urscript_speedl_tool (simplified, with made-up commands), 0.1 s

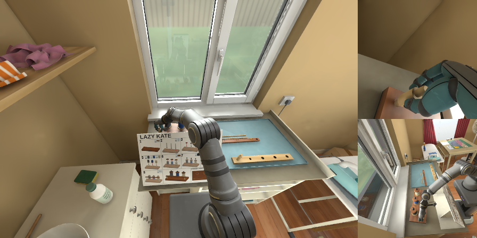R -135 636 547, -3 100 -1, -87 -2 49, 13, tips 13 27 104, 18 53 106, 3 52 105. Base. Camera 717, 0 69 72, 100 0 0

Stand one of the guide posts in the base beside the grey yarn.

speedl(in_tool([0.000, 0.000, 0.024, 0.00, 0.00, 0.00]), a=5)
rq_move(254)
set_thumb([0.000, 0.000, 0.000])
set_index([0.000, 0.000, 0.000])
set_middle([0.000, 0.000, 0.000])
set_base([0.000, 0.000, 0.00])
